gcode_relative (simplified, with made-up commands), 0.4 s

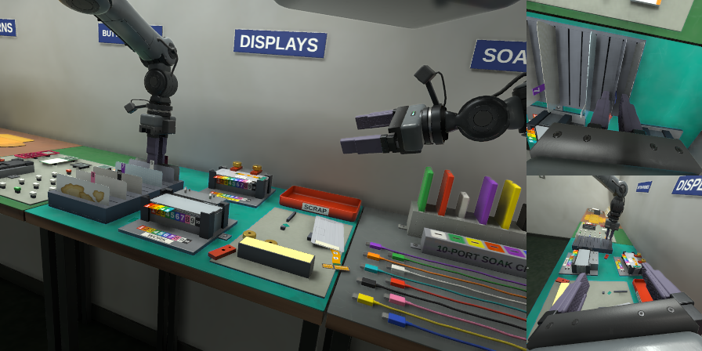R 173 -89 250, 69 68 -26, 72 -58 38, 94. L 527 319 93, -6 4 -100, 83 -55 -7, 20. Base. Camera -428 224 316, 94 -22 -25, -19 -98 10

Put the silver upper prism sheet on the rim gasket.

T2 G91 G1 X0.0 Y0.0 Z0.0 A0.0 B0.0 C0.0 S0.0
